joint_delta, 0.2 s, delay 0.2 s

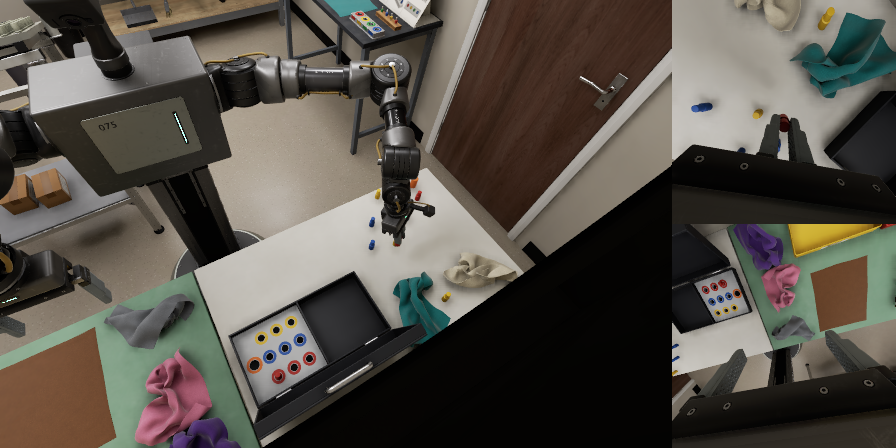R joints 143 8 -133 79 -73 57 148, 547 -175 1303, 0 0 -100, 0 -100 0, 110. L joints 103 66 -117 98 -69 -10 153, 514 536 966, 22 15 -97, 53 -85 -1, 13. Torso joints 788. Base. Camera 880 98 1835, -47 28 -84, 45 89 5

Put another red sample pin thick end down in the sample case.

R500501501501500499501500 L466385534512492494567497 T501 B500500500
